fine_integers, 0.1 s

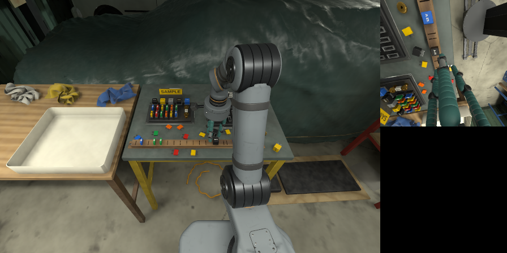R 531 67 115, 0 0 -100, -83 -56 0, 44. Base. Head 0 49. Camera 19 168 755, 66 0 -75, 0 -100 0
53079,6661,11515,-27768,14688,55,4376,0,0,0,14,8508

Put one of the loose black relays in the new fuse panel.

54682,4363,10315,-27471,15150,-66,4381,0,-26,-1,22,8508
